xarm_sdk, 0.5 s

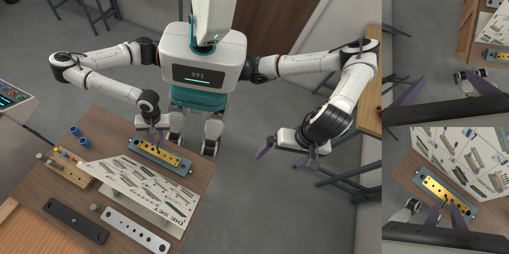R 361 -129 124, 15 4 -99, 24 -97 0, 30. L 407 330 298, 0 0 -100, 0 -100 0, 128. Base. Camera 678 58 910, -47 -6 -88, -19 98 4
right.set_servo_cartesian([361.4, -129.5, 124.2, 180.0, -8.8, 14.1])
right.set_gripper_position(196)
left.set_servo_cartesian([407.1, 329.9, 298.0, 180.0, 0.0, 0.0])
left.set_gripper_position(850)
base.move(0.0, 0.0, 0.0)

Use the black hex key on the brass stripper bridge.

right.set_servo_cartesian([362.2, -129.6, 115.0, 182.2, -7.9, 7.8])
left.set_servo_cartesian([407.1, 330.0, 298.0, 180.0, 0.0, 0.0])
base.move(-0.2, 0.0, 0.0)
